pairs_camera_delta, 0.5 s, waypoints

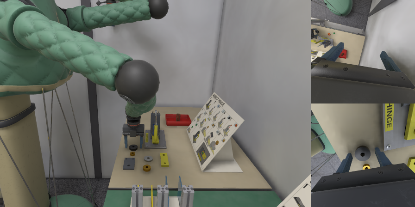R -118 228 1102, -3 94 33, 100 2 4, 68. L -313 -565 1458, -4 94 33, -2 -33 94, 110. Base. Camera 602, 3 -94 -33

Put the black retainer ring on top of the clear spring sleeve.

R: position x=+0 y=+0 z=+0 grip=-63 | L: position x=+0 y=+0 z=+0 | base forward=+0 left=+0 turn_left=+0.0
